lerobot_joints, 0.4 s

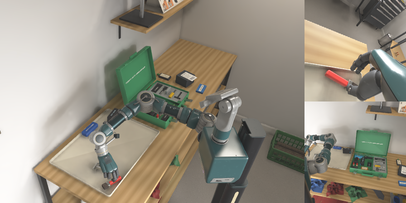R joints 98 28 -112 72 141 -73 -94, 549 -41 79, 0 0 -100, -55 84 0, 32, tips 15 23 124, 24 70 126, 6 70 125, -10 40 66, -22 39 60. Torso joints 624. Base. Camera 489 841 1284, -10 -77 -62, -99 8 7
{"j1.pos": 97.6, "j2.pos": 27.6, "j3.pos": -112.5, "j4.pos": 71.6, "j5.pos": 141.2, "j6.pos": -72.8, "j7.pos": -93.8, "grip.pos": 34, "thumb_x.pos": 14.8, "thumb_y.pos": 23.0, "thumb_z.pos": 124.4, "index_x.pos": 24.0, "index_y.pos": 70.3, "index_z.pos": 125.7, "middle_x.pos": 6.3, "middle_y.pos": 70.5, "middle_z.pos": 125.2, "ring_x.pos": -10.0, "ring_y.pos": 40.4, "ring_z.pos": 66.2, "little_x.pos": -21.7, "little_y.pos": 39.4, "little_z.pos": 59.6, "t1.pos": 623.9, "forward.pos": 0.0, "left.pos": 0.0, "turn_left.pos": 0.0}

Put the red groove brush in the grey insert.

{"j1.pos": 93.7, "j2.pos": 27.1, "j3.pos": -112.6, "j4.pos": 69.8, "j5.pos": 139.7, "j6.pos": -71.1, "j7.pos": -96.1, "grip.pos": 34, "thumb_x.pos": 14.9, "thumb_y.pos": 22.6, "thumb_z.pos": 124.5, "index_x.pos": 24.1, "index_y.pos": 70.5, "index_z.pos": 125.8, "middle_x.pos": 6.2, "middle_y.pos": 70.6, "middle_z.pos": 125.2, "ring_x.pos": -10.0, "ring_y.pos": 40.4, "ring_z.pos": 66.2, "little_x.pos": -21.3, "little_y.pos": 39.7, "little_z.pos": 58.8, "t1.pos": 623.8, "forward.pos": 0.0, "left.pos": -0.1, "turn_left.pos": 0.0}
